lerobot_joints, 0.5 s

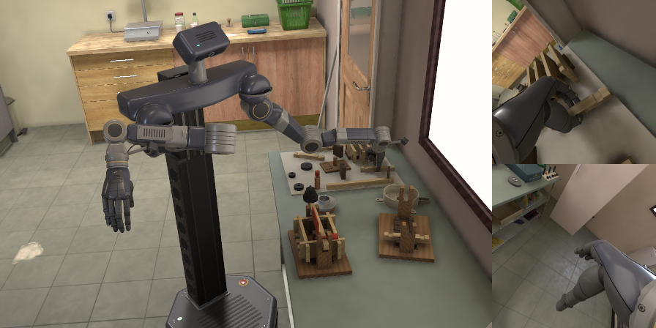R joints -11 106 65 121 -80 -96 -78, 322 -439 1151, 0 0 -100, 85 -53 0, 96, tips 15 -12 123, 21 106 124, 4 106 125, -13 107 122, -28 104 102. L joints 72 53 -26 33 -17 -80 87, 232 765 812, -1 0 -100, 77 -64 0, 16, tips 15 -30 124, 23 -62 125, 6 -62 125, -10 -40 64, -21 -40 58. Torso joints 610. Base. Camera 1464 -808 1908, -72 50 -48, 60 80 -7
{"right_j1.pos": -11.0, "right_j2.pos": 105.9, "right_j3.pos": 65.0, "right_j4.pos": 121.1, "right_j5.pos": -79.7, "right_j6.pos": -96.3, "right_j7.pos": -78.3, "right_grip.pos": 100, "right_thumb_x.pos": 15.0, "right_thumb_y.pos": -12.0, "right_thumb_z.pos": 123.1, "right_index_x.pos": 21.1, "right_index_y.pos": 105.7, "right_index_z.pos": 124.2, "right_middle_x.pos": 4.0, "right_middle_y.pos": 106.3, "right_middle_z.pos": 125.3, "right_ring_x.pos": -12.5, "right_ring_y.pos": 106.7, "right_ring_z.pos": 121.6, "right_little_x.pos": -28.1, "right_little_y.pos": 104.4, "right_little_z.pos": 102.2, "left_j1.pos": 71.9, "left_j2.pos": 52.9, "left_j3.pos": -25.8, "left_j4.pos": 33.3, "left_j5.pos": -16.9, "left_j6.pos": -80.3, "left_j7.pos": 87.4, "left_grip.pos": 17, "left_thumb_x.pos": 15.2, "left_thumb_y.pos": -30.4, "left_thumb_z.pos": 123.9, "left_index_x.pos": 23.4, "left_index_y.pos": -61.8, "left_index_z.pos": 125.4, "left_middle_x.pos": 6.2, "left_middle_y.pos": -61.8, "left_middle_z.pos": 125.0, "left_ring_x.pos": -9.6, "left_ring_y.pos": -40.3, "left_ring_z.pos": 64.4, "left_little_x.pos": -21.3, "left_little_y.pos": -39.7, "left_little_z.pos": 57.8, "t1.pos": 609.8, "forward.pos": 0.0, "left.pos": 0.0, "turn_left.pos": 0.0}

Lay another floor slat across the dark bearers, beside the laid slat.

{"right_j1.pos": -11.0, "right_j2.pos": 105.9, "right_j3.pos": 65.0, "right_j4.pos": 121.1, "right_j5.pos": -79.7, "right_j6.pos": -96.3, "right_j7.pos": -78.3, "right_grip.pos": 100, "right_thumb_x.pos": 14.9, "right_thumb_y.pos": -12.0, "right_thumb_z.pos": 123.1, "right_index_x.pos": 21.1, "right_index_y.pos": 105.6, "right_index_z.pos": 124.3, "right_middle_x.pos": 3.9, "right_middle_y.pos": 106.3, "right_middle_z.pos": 125.3, "right_ring_x.pos": -12.6, "right_ring_y.pos": 106.7, "right_ring_z.pos": 121.6, "right_little_x.pos": -28.1, "right_little_y.pos": 104.3, "right_little_z.pos": 102.2, "left_j1.pos": 72.8, "left_j2.pos": 53.2, "left_j3.pos": -25.3, "left_j4.pos": 38.9, "left_j5.pos": -16.9, "left_j6.pos": -85.3, "left_j7.pos": 84.5, "left_grip.pos": 1, "left_thumb_x.pos": 16.8, "left_thumb_y.pos": -50.4, "left_thumb_z.pos": 117.3, "left_index_x.pos": 21.5, "left_index_y.pos": -50.8, "left_index_z.pos": 121.4, "left_middle_x.pos": 6.0, "left_middle_y.pos": -51.8, "left_middle_z.pos": 121.0, "left_ring_x.pos": -9.6, "left_ring_y.pos": -40.3, "left_ring_z.pos": 58.9, "left_little_x.pos": -20.5, "left_little_y.pos": -40.6, "left_little_z.pos": 53.7, "t1.pos": 609.8, "forward.pos": 0.0, "left.pos": 0.0, "turn_left.pos": 0.0}
